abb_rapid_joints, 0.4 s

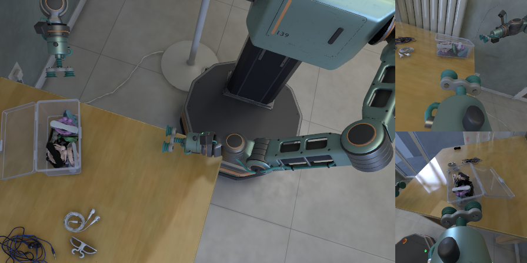R joints 149 58 -61 100 -68 -14 102, 396 -598 121, 80 34 -50, 39 -92 1, 40. L joints 90 -9 45 84 -31 10 96, 462 -277 88, 11 -97 -22, -99 -11 0, 40. Torso joints 598. Camera 828 -226 1075, -39 3 -92, -27 95 14
T_ROB_R: MoveAbsJ [149.4,57.6,-61.1,100.0,-68.2,-13.8,102.1], vmax, fine, tool0;
T_ROB_R: g_MoveTo 40.0;
T_ROB_L: MoveAbsJ [89.9,-9.0,45.4,84.3,-30.9,10.0,96.1], vmax, fine, tool0;
T_ROB_L: g_MoveTo 40.0;
Set_torso [597.5];

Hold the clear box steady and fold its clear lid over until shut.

T_ROB_R: MoveAbsJ [148.6,65.3,-56.0,95.4,-68.8,-14.8,100.2], vmax, fine, tool0;
T_ROB_L: MoveAbsJ [89.8,-9.1,45.5,84.0,-30.8,9.9,96.2], vmax, fine, tool0;
